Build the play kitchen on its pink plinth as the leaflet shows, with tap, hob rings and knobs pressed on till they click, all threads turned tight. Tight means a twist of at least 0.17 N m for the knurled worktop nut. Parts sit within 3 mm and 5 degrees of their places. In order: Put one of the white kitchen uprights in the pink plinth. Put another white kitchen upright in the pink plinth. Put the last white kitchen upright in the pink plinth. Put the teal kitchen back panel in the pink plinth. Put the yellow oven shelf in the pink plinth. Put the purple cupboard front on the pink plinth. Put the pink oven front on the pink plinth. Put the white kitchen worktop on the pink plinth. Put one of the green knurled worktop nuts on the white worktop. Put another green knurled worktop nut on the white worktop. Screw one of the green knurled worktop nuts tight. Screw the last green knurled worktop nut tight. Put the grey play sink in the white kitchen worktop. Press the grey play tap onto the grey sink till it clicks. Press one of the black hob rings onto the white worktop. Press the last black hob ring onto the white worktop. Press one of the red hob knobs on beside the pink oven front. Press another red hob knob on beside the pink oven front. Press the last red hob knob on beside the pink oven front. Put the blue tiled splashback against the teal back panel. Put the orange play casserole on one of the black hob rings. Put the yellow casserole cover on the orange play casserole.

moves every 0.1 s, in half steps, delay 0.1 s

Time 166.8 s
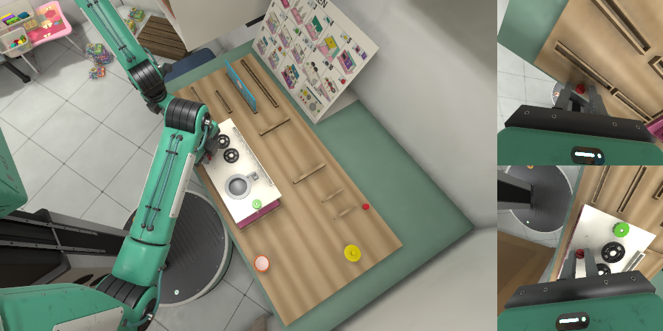C570 R463673319500600501547499588017e437632229 L421704370500600500586500449033e379581419

R500500497 L500498497500500500467
hold
hold
hold
hold
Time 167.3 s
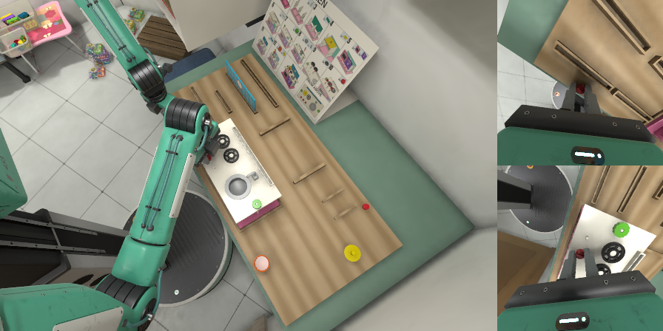C570 R463673319500600501547499588017e437632229 L421703370500600500586500449017e379581419

hold
R500508497
R500516497
R500524497
R500532497 L501498498
hold
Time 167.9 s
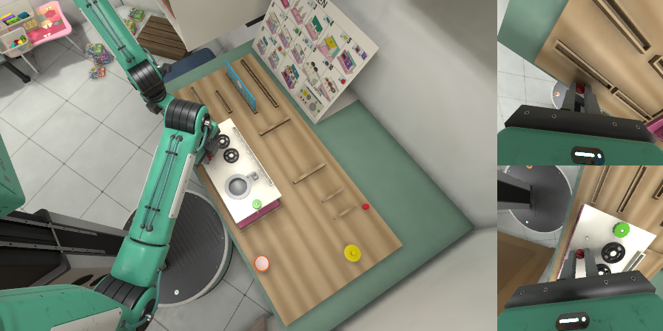C570 R463673319500600501547499588017e437632229 L420703370500600500586500449017e379581419

R500526497
R500514497
R500502497
R500498497
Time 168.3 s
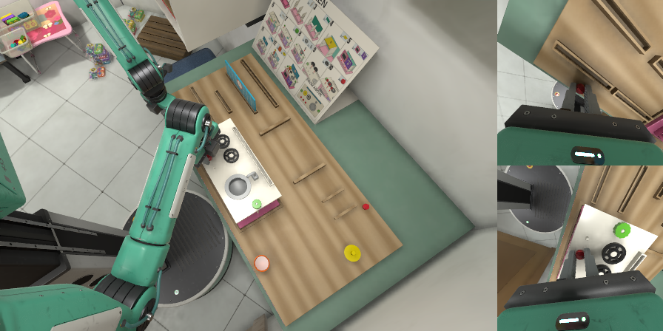C570 R463673319500600501547499588016e437632230 L421703370500600500586500449017e379581419

R500494497
R500492497
hold
hold
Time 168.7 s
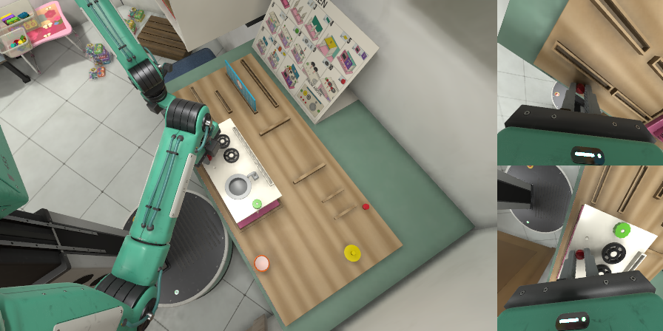C570 R463673318499600501547500588016e437632229 L421703370500600500586500449017e379581419

R498494499500500500510
hold
hold
hold
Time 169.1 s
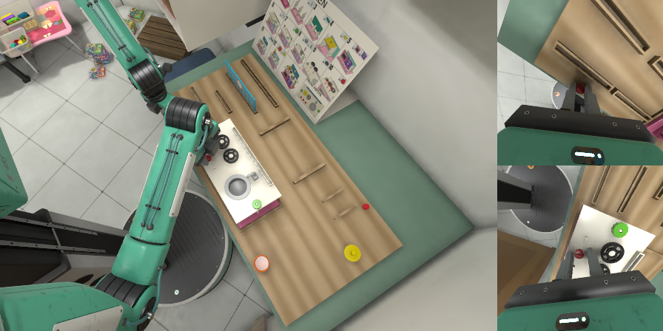C570 R463672319499600500547500588026e437632230 L421703370500600500586500449017e379581419

R502496497 L500494497
R508468493e514500501 L500464497
R519440492 L501428498
R546440485 L503402492500494500500
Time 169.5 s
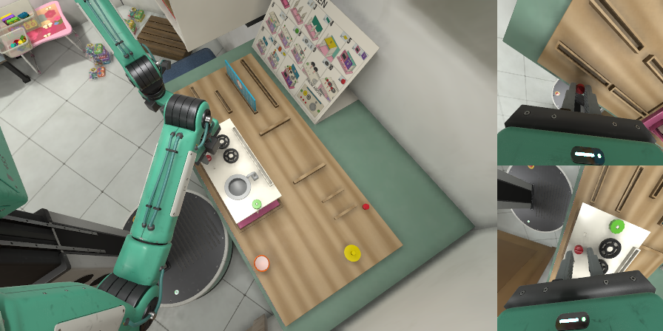C570 R464668318500600501547500588026e438632230 L421698370500600500586500449017e378579420

R577454478500498500500 L510388483500484500500
R603474470 L525394466502464501500e501466516
R618494466500500500503 L541410448500446503500
R625500464500500500500 L551436436499434502500
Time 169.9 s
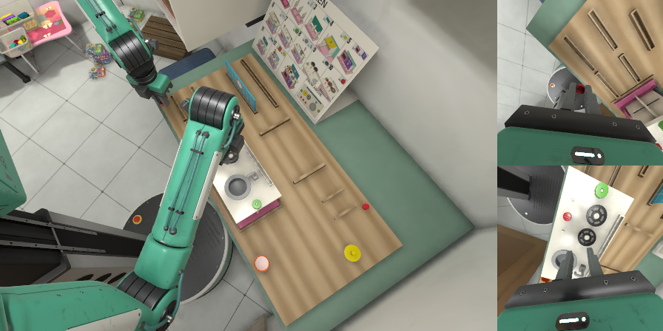C570 R483660313500600501546500589028e447632230 L425675366500600500594500467017e375569425

R625498464e574484488 L555462431500426500500
R621498466501498498500e577480488 L555480431500424500500
R621498466 L555492431500426500500
R622498464 L552498431501424498500
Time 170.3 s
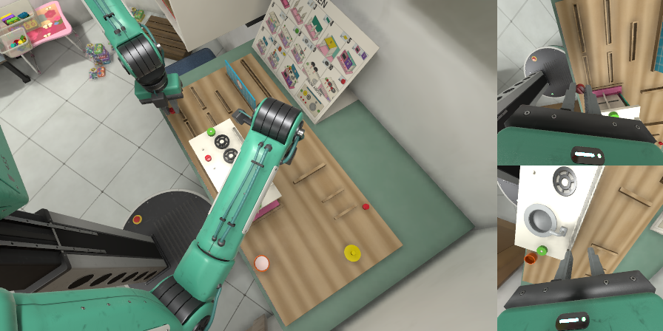C570 R511660306500600501545499589029e463628228 L437668351499600500598501522017e383577421

R622498464500498500503 L553500433501424498500
R621498466 L553500433500426500500
R622498467 L553498433500426500500e543552442
R622498467 L551498436500428497500e541548443
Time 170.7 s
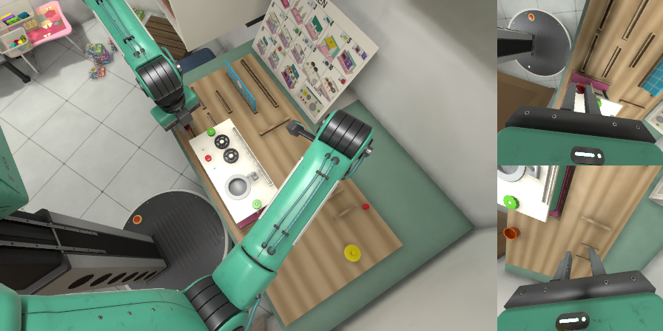C570 R539660299499600501544500590032e478623227 L449668336499600500570501572017e393590409

R621502466500498497500 L546500442500434497500e533544442
R614520468 L531506458500452500500e522534454
R607540471 L519512474500470500500
R584570478 L506510489
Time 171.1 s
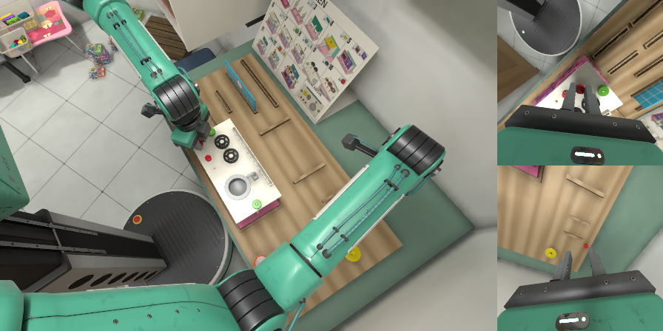C570 R566664291499600501543500590032e493614230 L458669325499600500533500594017e400600397

R559596485
R530612493
R508612499
R497590500
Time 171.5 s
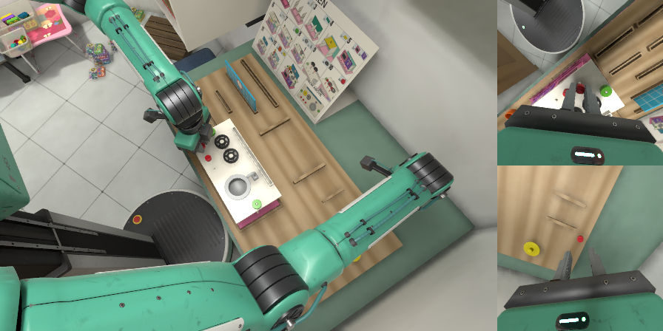C570 R578685288499600501544500590032e500608239 L459670324499600500531500595017e401601395

R494562501
R494530501 L498498499
R494508501
hold
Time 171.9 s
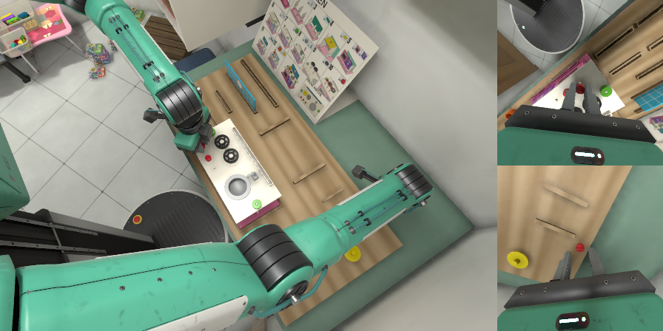C570 R578697288500600501544499590032e502606246 L459670324499600500531500595017e401601395

hold
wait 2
R496496502 L496500502
R493494502
hold
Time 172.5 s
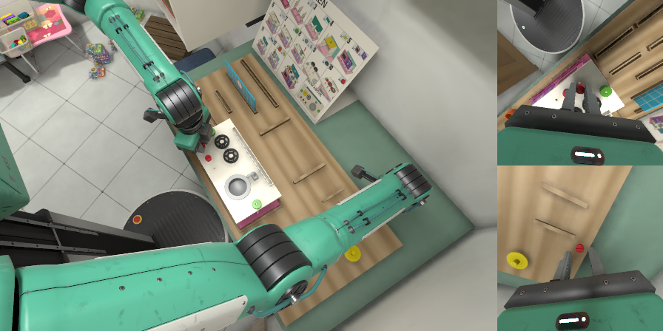C570 R578697289500600501544499590032e502606246 L459670324499600500531500595017e401601395

hold
hold
R498518499 L496502499500498500500
R498534499 L494506498
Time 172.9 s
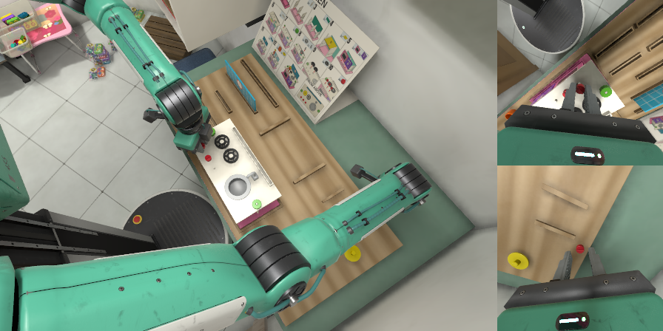C570 R577698289500600501544499590032e501606246 L459670324499600500531500595017e400601396

R496526499 L496510499
R496510499 L496510499
L497510498
L498508499
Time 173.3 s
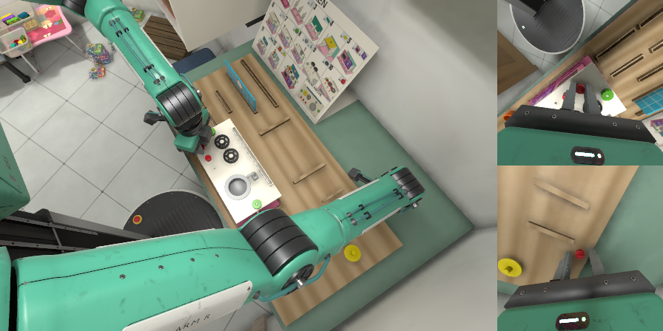C570 R577703289500600500543500590032e504603251 L458672324499600500530500595017e400602395

L497508500500498500500
hold
hold
R496496499500500500467
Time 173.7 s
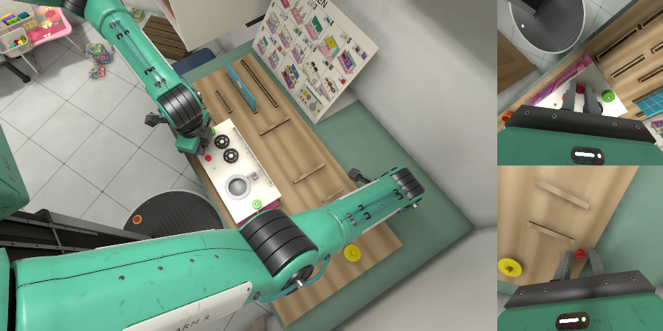C570 R577703288500600500543499590032e504603251 L458673324499600500529500596017e399603394

hold
hold
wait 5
R496494499
hold
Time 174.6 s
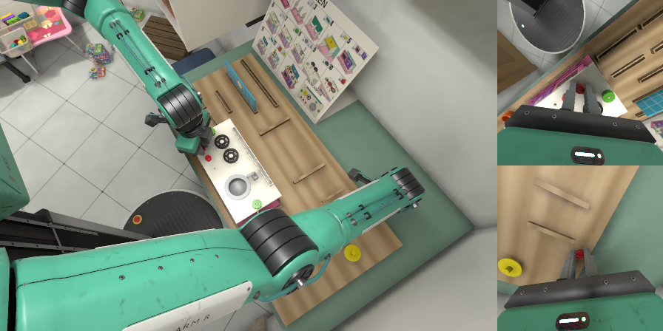C570 R577703289500600500543499590016e504603251 L458673324499600500529500596017e399603394

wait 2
L496508499
L496516499
L497524500
L497530500
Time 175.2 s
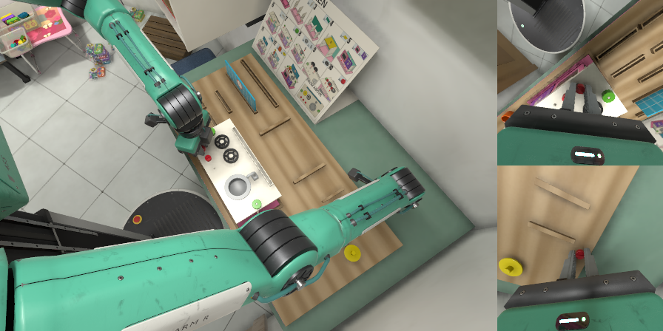C570 R577703288500600500543499590016e504603251 L458673324500600500529500596017e399603394

R498498499
L494526501500500500500
L494516501
L494504501
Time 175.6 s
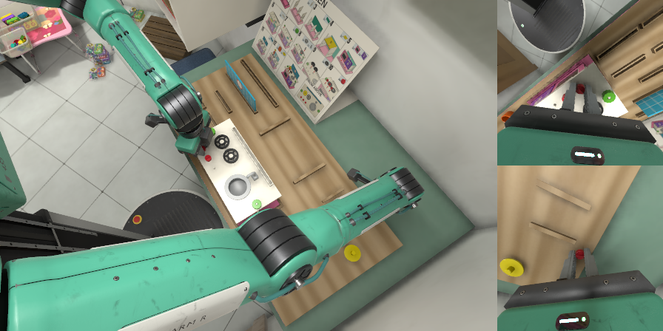C570 R577703288500600500543499590016e504602251 L459674324500600500529500596017e399603394

L494500501
L496496499
L496494499
hold
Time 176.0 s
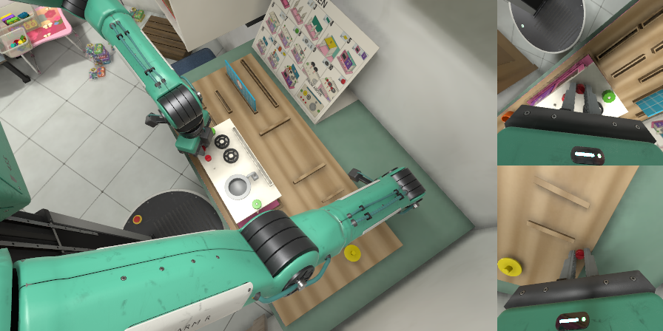C570 R578703288500600500543500590016e504603251 L459674324500600500529500596017e399603394

hold
L496494499500500500510
L496494499500500500509
hold
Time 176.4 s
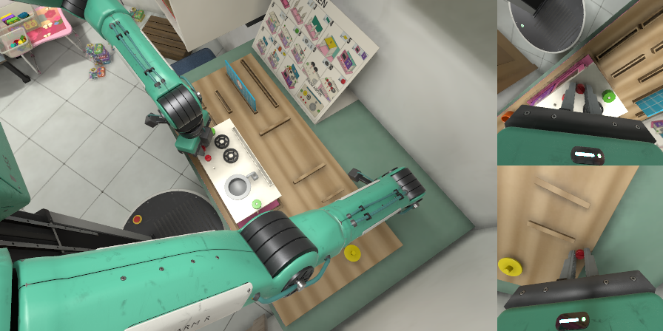C570 R578703288500600500543500590016e504603251 L458673324500600500529500596027e399603394

hold
R497476500 L500486503
R497440500 L501460506500502500500
R494408498 L504452521500508500500e510470527
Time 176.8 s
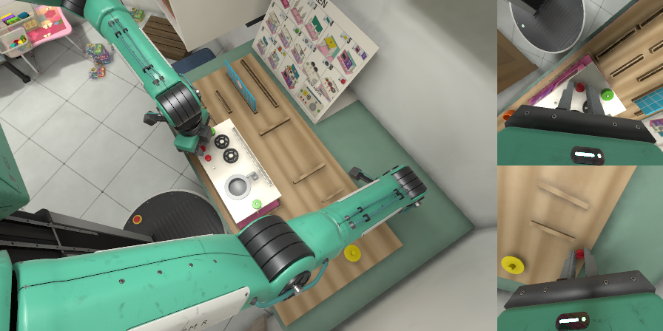C570 R577699289500600500543500590016e503604249 L458671324500600500529500596026e399603395

R492384497e492514444 L511462546500514500500
R484374501e496508449 L519478574500520500500
R468376506500502500500 L526490595500528500500
R440394513499504502500 L529498607500532500500
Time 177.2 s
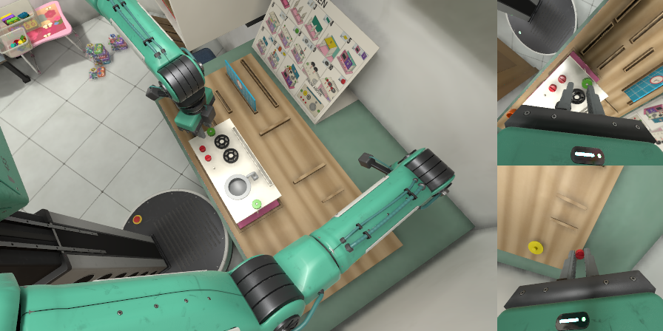C570 R575674289501600501544499590016e499609235 L462664337500600500541500591026e399595402

R411418518499508502500 L531498611500532500500
R390448523500510503500 L531498611500532500500
R378474523500510503500 L531498608500532500500
R372492524500510500500 L531498608501532498500
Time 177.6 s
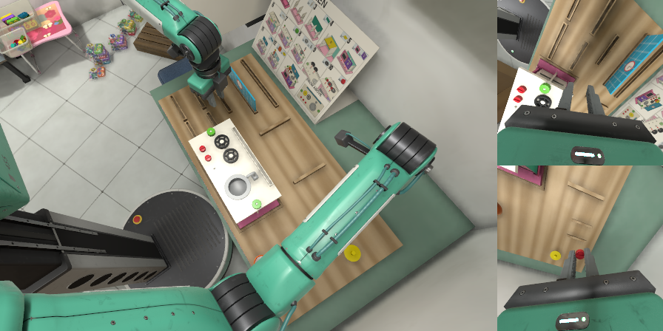C570 R555659293500600501549499587016e490616228 L470664361499600500563501578026e396585412

R370498527500510500500 L533498610501532498500
R372500527500510503500e432532497 L531506606500530500500
R374500525500510503500 L528520599500528500500
R374502525499510502500 L524540581501524498500
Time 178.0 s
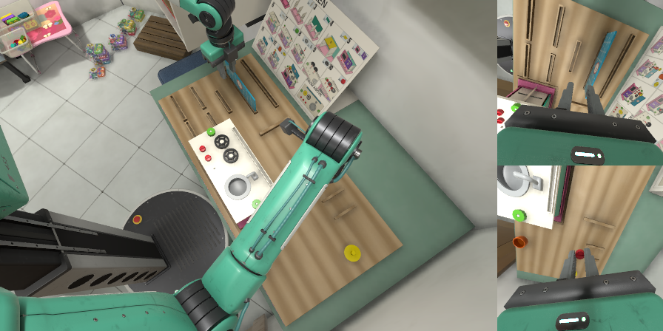C570 R527659298500600501555499583016e474625226 L477665385499600500579501561026e395578416

R374500525500510500500 L518564556501518498500e523514482
R374500525502510501500 L509570532500512500500
R372500524500510503500 L503556512
R375500523499510502500 L497534500503502500500
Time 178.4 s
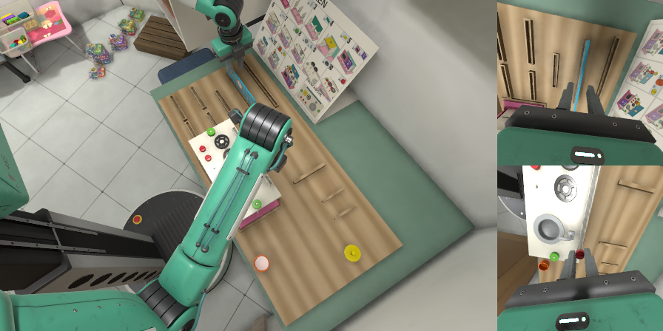C570 R499659304500600501562499579016e456630226 L481678397499600499586501551026e399580414

R375498523500510500500e427508507 L497514498
R386508522500510500500e432504504
R407524517500508500500e442502501 L500498497
R436538512502506501500
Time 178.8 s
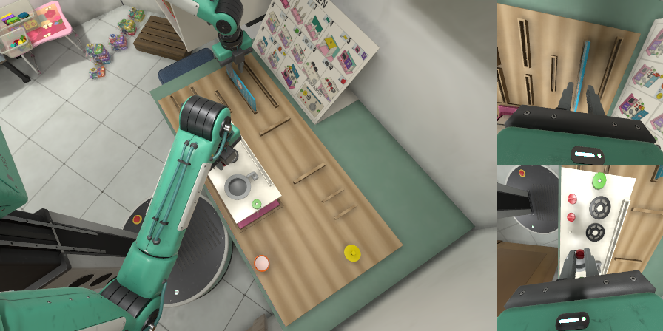C570 R473660310500600501568499574016e439632227 L481682397500600500586500551026e399583412

R468546506
R490538500
R497518498500500500500
hold
